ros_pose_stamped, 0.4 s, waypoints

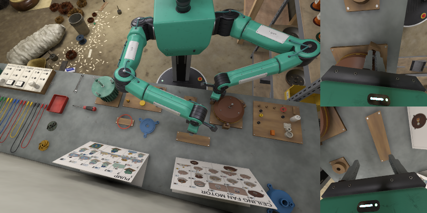R 632 46 934, 0 0 -100, 93 -36 0, 80. L 423 195 854, 0 0 -100, -91 42 0, 8. Base. Camera 864 -38 1810, -38 -11 -92, -2 99 -12
right_pose: {position: {x: 0.6321, y: 0.0462, z: 0.9340}, orientation: {x: -0.825, y: -0.565, z: -0.001, w: 0.001}}
right_gripper: {position: 0.0801}
left_pose: {position: {x: 0.4231, y: 0.1951, z: 0.8538}, orientation: {x: -0.536, y: 0.844, z: -0.001, w: 0.002}}
left_gripper: {position: 0.0075}
base: {forward: 0.0000, left: 0.0000, turn_left: 0.000}

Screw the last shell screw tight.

right_pose: {position: {x: 0.6319, y: 0.0461, z: 0.9341}, orientation: {x: -0.825, y: -0.565, z: -0.002, w: 0.001}}
left_pose: {position: {x: 0.4195, y: 0.1997, z: 0.8537}, orientation: {x: -0.125, y: 0.992, z: 0.001, w: -0.003}}
left_gripper: {position: 0.0049}
